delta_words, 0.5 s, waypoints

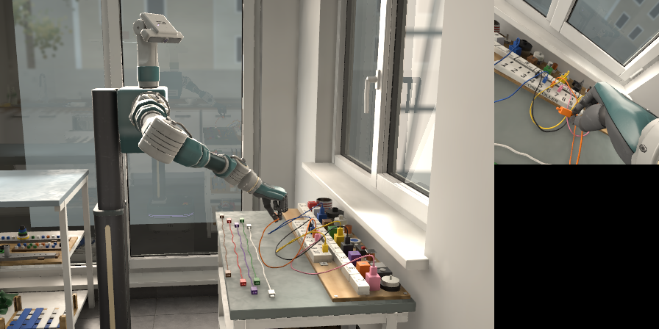R 105 493 1568, 22 97 12, 97 -23 9, 0, tips 13 36 125, 17 49 125, 6 45 63, -10 43 56, -22 42 51. Base. Camera 1434, 0 20 98, 100 -1 0

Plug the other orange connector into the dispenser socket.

R left 36 down 5 away 120 tipaway 7 ccw 2 tipleft 2t503515495i502488495m500500500r500500501l500500500
